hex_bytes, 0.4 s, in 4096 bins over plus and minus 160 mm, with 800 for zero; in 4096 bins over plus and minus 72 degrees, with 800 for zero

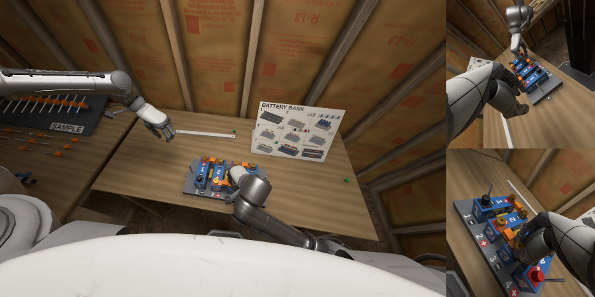R 48 634 250, -1 100 -1, -30 0 96, 13, tips 16 36 133, 26 65 135, 5 65 135, -11 47 60. L -255 499 406, 1 100 0, -96 1 29, 28, tips 15 -28 134, 26 -72 135, 7 -73 135, -11 -44 71. Base. Head 5 55. Camera 762, 0 82 57, 100 0 0

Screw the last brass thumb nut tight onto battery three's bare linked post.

8008057FA7FC7FE893D9E7D16618B48218CD8517D88BE85C8007F08047F8807805800800800BA1800800800800800800800800800800800800800800800800800
